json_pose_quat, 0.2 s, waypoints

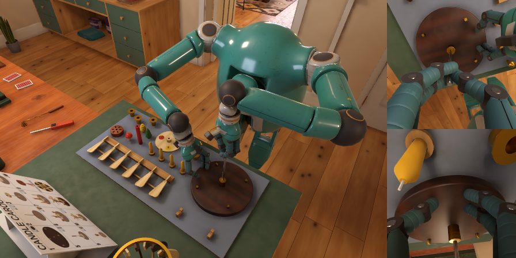R 439 -2 49, -8 36 -93, -100 0 8, 35, tips 0 -27 146, 12 25 147, -12 25 147. L 442 90 220, 0 1 -100, -38 -93 -1, 0, tips 0 6 144, 12 1 144, -12 -9 147. Base. Camera 946 321 850, -59 -41 -69, -58 81 0
{"right": {"position": [0.439, -0.002, 0.049], "rotation": [0.099, -0.691, 0.699, 0.159], "gripper": 0.035, "thumb": [0.000, -0.027, 0.146], "index": [0.012, 0.025, 0.147], "middle": [-0.012, 0.025, 0.147]}, "left": {"position": [0.442, 0.090, 0.220], "rotation": [0.003, -0.981, 0.194, 0.001], "gripper": 0.000, "thumb": [0.000, 0.006, 0.144], "index": [0.012, 0.001, 0.144], "middle": [-0.012, -0.009, 0.147]}, "base": [0.000, 0.000, 0.000]}

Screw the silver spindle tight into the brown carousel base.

{"right": {"position": [0.438, -0.004, 0.045], "rotation": [0.095, -0.689, 0.700, 0.160], "gripper": 0.037, "thumb": [0.000, -0.029, 0.146]}, "left": {"position": [0.440, 0.088, 0.220], "rotation": [-0.001, -0.907, 0.421, 0.000], "thumb": [0.000, -0.010, 0.135], "index": [0.012, 0.010, 0.139], "middle": [-0.012, 0.009, 0.139]}}
